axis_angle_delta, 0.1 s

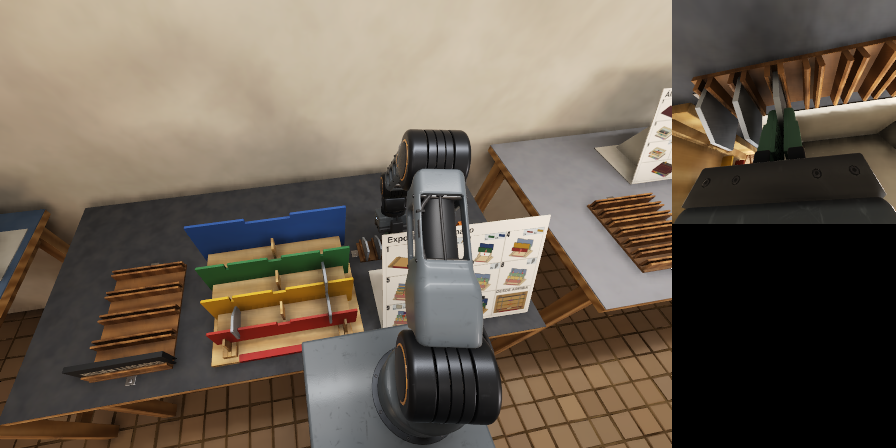R 479 -98 65, -34 0 -94, 0 -100 0, 5. Base. Camera 12 154 848, 57 -10 -81, -17 -99 0

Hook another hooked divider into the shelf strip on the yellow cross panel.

position: 0.2 0.0 2.6; gripper: 0.0
base: 0.0 0.0 0.0
